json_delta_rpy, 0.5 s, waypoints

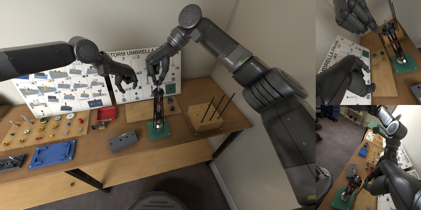R 501 14 291, -22 4 -97, -17 98 8, 0, tips 16 38 125, 16 52 126, 7 45 66, -10 41 59, -22 41 53. L 537 140 222, 0 0 -100, -57 82 0, 20, tips 15 -22 124, 15 -71 125, 6 -44 75, -10 -41 66, -21 -39 59. Base. Head 1 44. Camera 112 3 593, 67 1 -74, 2 -100 0

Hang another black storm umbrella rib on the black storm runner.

{"right": {"position": {"x": -8.1, "y": 0.6, "z": 1.7}, "rotation": {"roll": -2.2, "pitch": 0.0, "yaw": -0.5}, "thumb": {"thumb_x": 1.2, "thumb_y": 6.2, "thumb_z": -1.6}, "index": {"index_x": 0.9, "index_y": -6.1, "index_z": -1.9}, "middle": {"middle_x": 0.0, "middle_y": 0.0, "middle_z": -0.1}, "ring": {"ring_x": -0.3, "ring_y": -0.6, "ring_z": 0.4}, "little": {"little_x": 0.4, "little_y": 0.0, "little_z": -0.1}}, "left": {"position": {"x": -0.1, "y": 0.0, "z": 0.0}, "rotation": {"roll": 0.1, "pitch": 0.0, "yaw": 0.0}, "thumb": {"thumb_x": 0.1, "thumb_y": 0.6, "thumb_z": 0.1}, "index": {"index_x": 0.1, "index_y": 0.4, "index_z": -0.3}, "middle": {"middle_x": -0.1, "middle_y": 0.6, "middle_z": -0.3}, "ring": {"ring_x": -0.1, "ring_y": -0.1, "ring_z": 0.3}, "little": {"little_x": 0.2, "little_y": 0.0, "little_z": 0.0}}, "base": {"forward": 0.1, "left": 0.1, "turn_left": 0.0}, "head": {"pan": -0.1, "tilt": 0.0}}
